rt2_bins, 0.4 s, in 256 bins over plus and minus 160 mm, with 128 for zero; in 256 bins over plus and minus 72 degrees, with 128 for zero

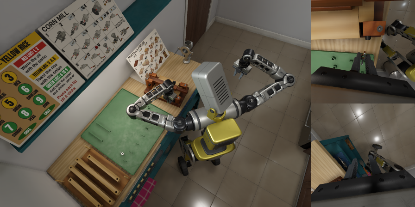R 311 -330 217, 0 1 -100, -91 -42 0, 34. L 328 198 126, -1 1 -100, -86 -52 0, 15. Base. Camera -319 384 1279, 50 -6 -87, -28 -95 -9

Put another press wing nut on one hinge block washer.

0 128 128 128 128 128 128 177 141 71 132 128 128 105 254 128 128 128
